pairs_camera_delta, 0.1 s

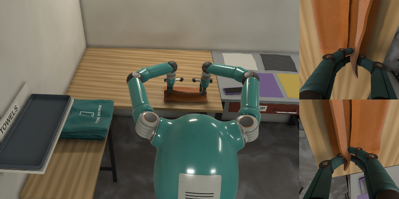R 357 -47 1985, 0 64 77, 4 -77 64, 0, tips 0 -7 146, 12 5 147, -12 5 148. L 137 -56 1996, 1 62 78, -3 78 -62, 0, tips 0 15 143, 12 2 145, -12 2 145. Base. Camera 2074, 0 -78 -63

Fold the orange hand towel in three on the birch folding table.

R: position x=+0 y=+0 z=+0 rotation rx=-0.1 ry=+0.0 rz=+0.0 grip=+1 thumb thumb_x=+0 thumb_y=+28 thumb_z=-17 index index_x=+0 index_y=-20 index_z=-11 middle middle_x=+0 middle_y=-22 middle_z=-12 | L: position x=+0 y=+0 z=+0 rotation rx=-0.1 ry=+0.0 rz=+0.0 thumb thumb_x=+0 thumb_y=-19 thumb_z=-9 index index_x=+0 index_y=+15 index_z=-9 middle middle_x=+0 middle_y=+16 middle_z=-9 | base forward=+47 left=+0 turn_left=+0.2
